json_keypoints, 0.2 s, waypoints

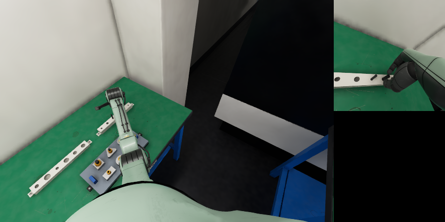R 802 4 69, 0 0 -100, 100 2 0, 10, tips 19 36 148, 21 77 150, 8 52 89, -13 48 79. Base. Camera 100 -31 819, 58 -26 -77, -41 -91 0
{"arm": {"points": [801.9, 4.2, 188.6, 787.0, 3.6, 68.6, 816.8, 4.2, 68.6], "thumb": [19.0, 35.6, 148.1], "index": [20.7, 76.9, 150.2], "middle": [8.1, 52.2, 89.4], "ring": [-13.2, 48.4, 79.3]}, "base": [0.0, 0.0, 0.000]}

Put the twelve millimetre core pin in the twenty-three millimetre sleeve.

{"arm": {"points": [801.8, 4.3, 188.6, 788.8, 3.7, 68.6, 814.9, 4.2, 68.6], "thumb": [19.0, 38.1, 149.1], "index": [20.7, 72.4, 150.2], "middle": [8.1, 52.3, 89.0], "ring": [-13.2, 48.4, 79.0]}, "base": [0.3, 0.0, 0.000]}
